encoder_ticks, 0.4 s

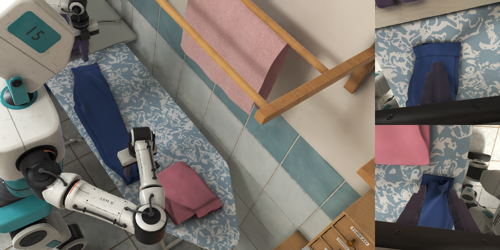R joints 96 57 -101 128 92 -77 -21, 352 -187 59, -1 12 -99, -100 -1 1, 46. L joints 54 72 -45 107 -92 99 124, 409 376 89, 0 -10 -99, 100 4 0, 0. Torso joints 371. Base. Camera -20 -817 1361, 40 44 -80, 84 -52 14
3143,2696,896,3500,3091,1172,1814,46,2663,2872,1532,3270,1003,3179,3453,0,371,0,0,2048

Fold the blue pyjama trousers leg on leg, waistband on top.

3103,2690,873,3496,3031,1200,1830,46,2663,2872,1532,3270,1003,3179,3454,0,371,0,0,2048
